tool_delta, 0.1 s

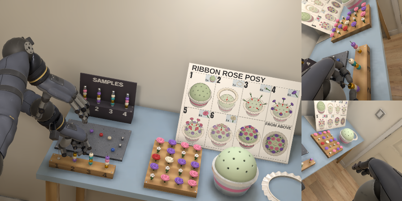R -150 800 1088, 0 100 0, 98 0 17, 96, tips 15 -12 123, 21 106 124, 4 106 125, -13 107 122, -28 104 102. L -130 1115 1290, 0 100 0, -94 0 -34, 6, tips 17 -31 107, 18 -60 108, 7 -44 68, -10 -41 61, -22 -41 55. Camera 1162, 6 56 83, 99 -11 0

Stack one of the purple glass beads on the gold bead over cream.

R500500500 L500500494500500501502i499496500m500501505r500500502l500500501
